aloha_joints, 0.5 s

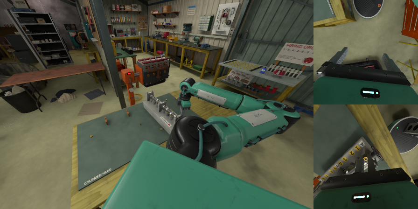R joints 99 138 -98 126 -97 93 139, 148 -629 181, 0 0 -100, -48 88 0, 11. L joints 159 55 -115 110 -43 109 -91, 378 297 574, -1 0 -100, -57 82 1, 110. Torso joints 724. Base. Head -66 38. Camera 87 -79 668, 32 -71 -62, -91 -41 0
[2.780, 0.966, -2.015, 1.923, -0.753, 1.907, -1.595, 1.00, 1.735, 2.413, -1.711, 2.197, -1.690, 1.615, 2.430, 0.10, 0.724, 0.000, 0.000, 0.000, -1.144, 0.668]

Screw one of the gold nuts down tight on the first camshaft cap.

[2.780, 0.965, -2.015, 1.923, -0.753, 1.907, -1.595, 1.00, 1.733, 2.409, -1.710, 2.194, -1.688, 1.616, 2.350, 0.20, 0.724, 0.000, 0.000, 0.000, -1.142, 0.668]
